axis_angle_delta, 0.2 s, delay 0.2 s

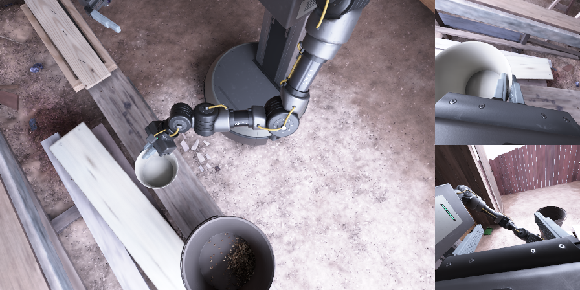R 490 -23 639, -35 93 -13, 94 34 -5, 110. L 665 149 212, 74 -8 -66, -9 -100 3, 8. Camera 641 559 1293, -17 -26 -95, -81 58 -1

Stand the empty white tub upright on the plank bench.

right position: 0.0 0.0 0.0
left position: -0.2 -3.4 -8.3; rotation: 0.91 0.29 -0.30 9.9; gripper: 0.6
